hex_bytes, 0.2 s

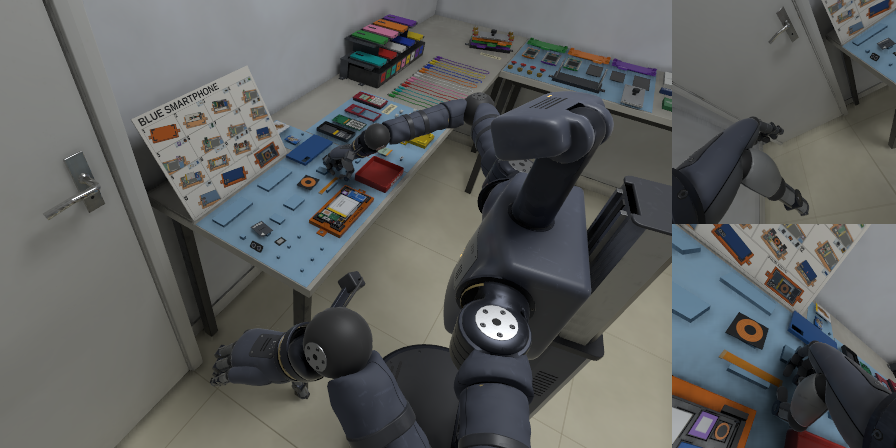R 57 797 1043, -3 100 2, -79 -4 61, 8, tips 17 31 107, 18 63 108, 7 44 74, -10 40 66, -21 39 59. L -64 581 274, 0 100 0, 93 0 -37, 96, tips 15 12 123, 21 -106 124, 4 -106 125, -13 -107 122, -28 -104 102. Base. Camera 800, 5 69 72, 100 -7 0

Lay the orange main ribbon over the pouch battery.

7FE7FB827800800800EC0800800800800800800800800800800800800800800800800800800800800800000800800800800800800800800800800800800800800800800800800
